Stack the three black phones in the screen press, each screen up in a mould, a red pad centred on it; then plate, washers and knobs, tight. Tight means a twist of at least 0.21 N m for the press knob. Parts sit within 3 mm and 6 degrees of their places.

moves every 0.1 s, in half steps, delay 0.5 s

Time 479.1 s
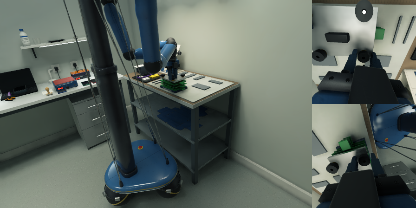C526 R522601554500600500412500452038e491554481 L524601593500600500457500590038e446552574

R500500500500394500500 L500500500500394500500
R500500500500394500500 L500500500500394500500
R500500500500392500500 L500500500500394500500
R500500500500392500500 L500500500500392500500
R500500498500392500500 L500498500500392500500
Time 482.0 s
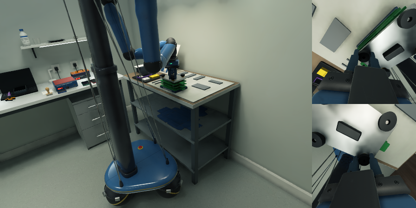C526 R521601554500600500592500461031e491554481 L524601593500600500456500410030e446552574

R500500500500606500500 L498498500500604500500
R500500500500606500500 L498498500500606500500
R500500500500606500500 L498498498500606500500
R500500500500604500500 L498498498500604500500
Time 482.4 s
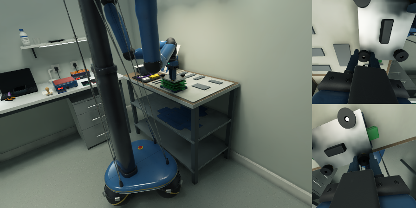C526 R521601554500600500537500407031e491554481 L524601593500600500405500469030e446552574

R500500500500598500510 L498498500500600500510
R500500500500568500507 L498498500500570500508
R500500500500536500500 L498498500500536500500
R500500500500514500500
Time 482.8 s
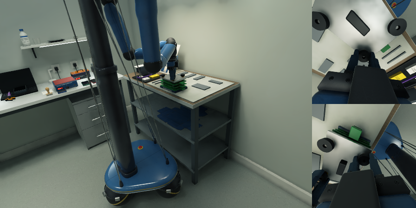C526 R521601554500600500458500409031e491554481 L524601593500600500411501546030e446552574

hold
hold
hold
hold
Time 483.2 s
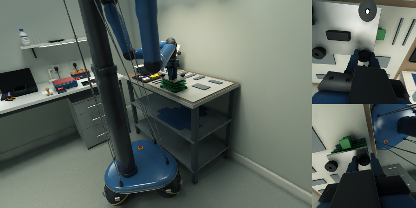C526 R522601554500600500414500449039e491554481 L524601593500600500454500589031e447552574

hold
R500500500500456500500 L500500500500456500500
R500500500500410500500 L500500500500410500500
R498500500500394500500 L500500500500394500500
R498498500500392500500 L500500500500394500500
R500498498500392500500 L500500498500392500500
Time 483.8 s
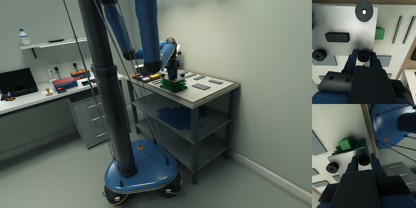C526 R522601554500600500412500452038e491554481 L524601593500600500456501590038e446552574

R500500498500394500500 L500500498500392500500
R500500500500394500500 L500498500500394500500
R500500500500392500500 L500498500500394500500
R500500500500392500500 L500500500500392502500
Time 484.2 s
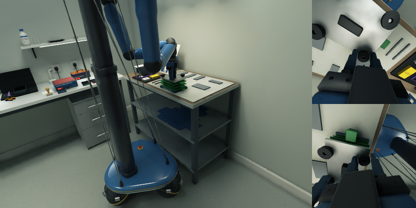C526 R521601554500600500458500409038e491554481 L524601593500600500412501547038e446552574

R500500500500394500500 L500500500500392502500
R500498500500392500500 L500500500500392500500
R500498500500392500500 L500500500500394500500
R500500500500394500500 L498498500500394500500
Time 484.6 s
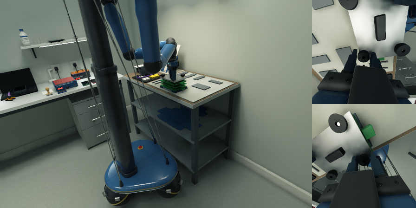C526 R521601554500600500537500407038e491554481 L524601593501600500405501468038e446552574

R500500500500394500500 L498498500500392500500
R500500500500392500500 L500500500500392500500
R500500500500392500482 L500500500500394500482
R500500500500394500500 L500500500500394500500
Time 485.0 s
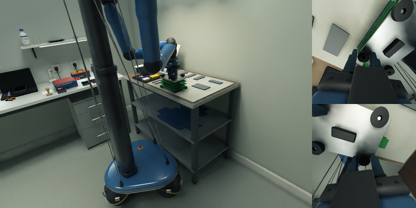C526 R521601554500600500593500464038e491554481 L524601593500600500459500409038e447552574

R500498500500408500500 L500500500500408500500
R500498500500482500500 L500500500500482500500
R500500500500562500500 L500498500500562500500
R500500500500598500500 L500498500500598500500
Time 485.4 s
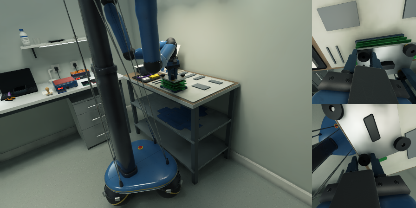C526 R521601554500600500590500543038e491554481 L524601593500600500538500407038e447552574

R500500500500604500500 L500498500500604500500
R500500500500606500500 L500498500500606500500
R500500500500606500500 L500498500500606500500
R500500500498604500500 L500498500500604500500
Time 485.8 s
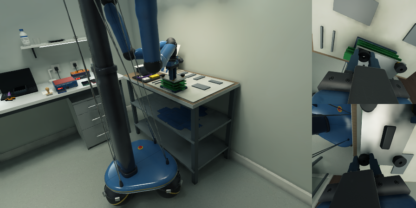C526 R522601554500600500571500571030e491554481 L524601593500600500567500426030e447552574

R500500500498606500500 L500498500500604500500
R500500500500606500500 L500498500500606500500
R500500500500606500500 L500498498500606500500
R500500500500604500500 L500498498500606500500
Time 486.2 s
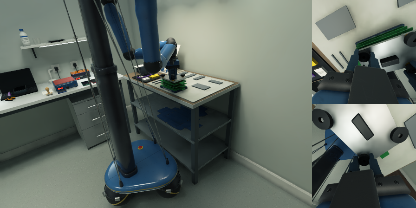C526 R521601554500600500600500500030e491554481 L524601593500600500494500400030e447552574

R500500500500604500500 L500498498500606500500
R500500500500606500500 L500498498500604500500
R500500500500606500500 L500498498500604500500
R500500500500604500500 L498498498500606500500
